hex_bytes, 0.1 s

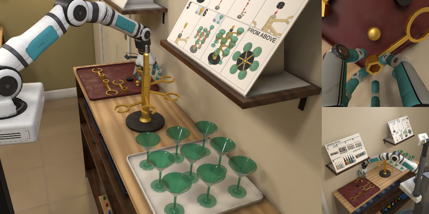R -40 658 1498, 14 97 19, 91 -20 36, 69, tips 0 -39 146, 21 -5 149, 26 36 146, -26 36 147, -20 -5 148. Base. Camera 1587, 2 49 87, 100 -4 0

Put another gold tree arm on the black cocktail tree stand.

7947BC75A7FC82A78E8E7800800800800800800800800800800800800800800800800800800
